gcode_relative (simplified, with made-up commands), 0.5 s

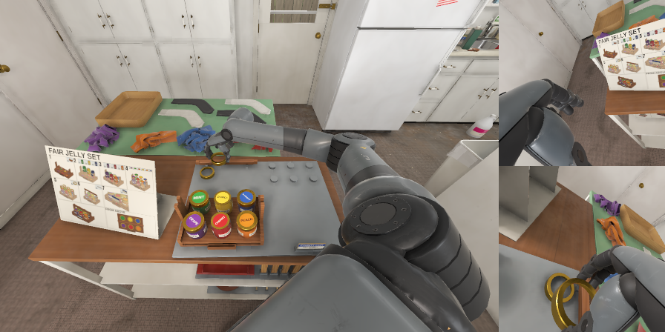R 668 -271 142, -1 -1 -100, 83 56 -1, 63, tips 17 7 123, 27 87 125, 6 86 124, -13 42 57. L 416 421 445, 0 0 -100, -100 0 0, 96, tips 17 13 122, 29 -106 123, 6 -107 125, -18 -107 121. Base. Head -35 46. Camera 116 -46 693, 57 -40 -72, -57 -82 0

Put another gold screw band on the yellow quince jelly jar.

T1 G91 G1 X-14.6 Y71.0 Z31.4 A0.6 B-0.3 C-6.9 S47.6
